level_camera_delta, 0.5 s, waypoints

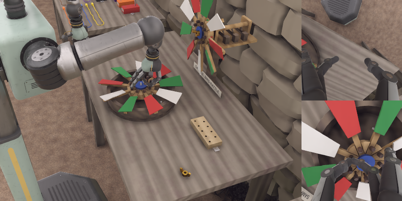R 2 944 1275, -6 100 0, -100 -6 -4, 0, tips 0 -7 143, 23 86 142, 0 4 144, -23 87 140. L -353 907 1501, 4 100 -5, -70 6 71, 65, tips 0 42 145, 23 -103 129, 0 -41 146, -23 -102 129. Base. Camera 1049, 0 63 77, 100 -1 0

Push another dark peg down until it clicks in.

R500516499500500500500t500501502i500516487m500500503r500516489 L501501501500501500501t500500500i500500500m500500500r500500500 B500500500
